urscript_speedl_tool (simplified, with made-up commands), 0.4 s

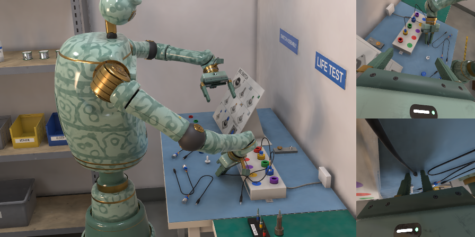R 136 880 1695, -39 80 45, -75 1 -67, 26. L 159 649 1952, 25 63 -73, -95 0 -33, 110. Base. Camera 898, -2 35 93, 100 4 0

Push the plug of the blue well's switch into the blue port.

right: speedl(in_tool([-0.001, 0.000, 0.002, 0.01, 0.00, 0.02]), a=5)
right: rq_move(255)
left: speedl(in_tool([0.000, 0.000, 0.000, 0.00, 0.00, 0.00]), a=5)
left: rq_move(0)
set_base([0.000, 0.000, 0.000])
